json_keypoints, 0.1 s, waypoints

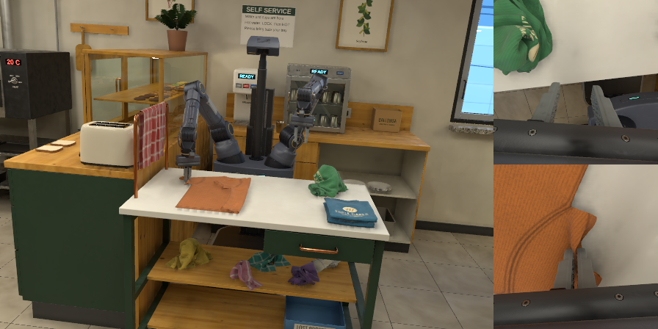R 513 -275 795, 1 0 -100, 54 -84 0, 4. L 363 257 1011, 0 0 -100, -18 -98 0, 40. Base. Camera 2495 270 1452, -96 -12 -27, -14 99 6
{"right": {"points": [512.7, -275.7, 914.6, 507.0, -265.2, 794.6, 519.9, -285.3, 794.6]}, "left": {"points": [363.6, 257.5, 1130.6, 357.7, 227.8, 1010.6, 368.4, 287.0, 1010.5]}, "base": [0.0, 0.0, 0.000]}

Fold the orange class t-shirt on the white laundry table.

{"right": {"points": [512.1, -273.7, 912.9, 506.1, -264.4, 792.9, 518.4, -283.7, 792.9]}, "left": {"points": [363.6, 257.3, 1130.5, 357.6, 227.6, 1010.6, 368.3, 286.7, 1010.5]}, "base": [0.1, -0.1, 0.000]}
